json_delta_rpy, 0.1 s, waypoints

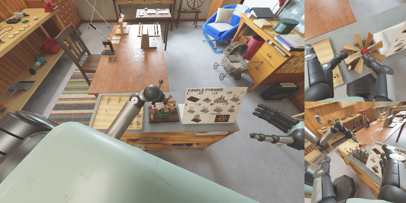R 426 -284 445, 25 93 -27, 94 -29 -14, 126, tips 0 -75 145, 23 74 147, 0 74 147, -23 74 147. L 536 140 245, 55 -1 -84, -6 -100 -2, 35, tips 0 27 145, 23 -101 131, 0 -26 147, -23 -100 132. Base. Head 22 56. Camera 120 23 834, 52 21 -83, 37 -93 0

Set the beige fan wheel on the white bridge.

{"right": {"position": {"x": -0.4, "y": 1.5, "z": 0.6}, "rotation": {"roll": -0.1, "pitch": -0.1, "yaw": 0.0}}, "left": {"position": {"x": -16.6, "y": 43.8, "z": 14.7}, "rotation": {"roll": -0.8, "pitch": -6.2, "yaw": 2.0}, "grip": 0.45, "thumb": {"thumb_x": 0.0, "thumb_y": 12.0, "thumb_z": 0.0}, "index": {"index_x": 0.0, "index_y": -2.6, "index_z": -2.5}, "middle": {"middle_x": 0.0, "middle_y": -12.0, "middle_z": 0.0}, "ring": {"ring_x": 0.0, "ring_y": -2.4, "ring_z": -1.6}}, "base": {"forward": 0.2, "left": 0.3, "turn_left": -0.1}, "head": {"pan": -0.1, "tilt": -0.2}}
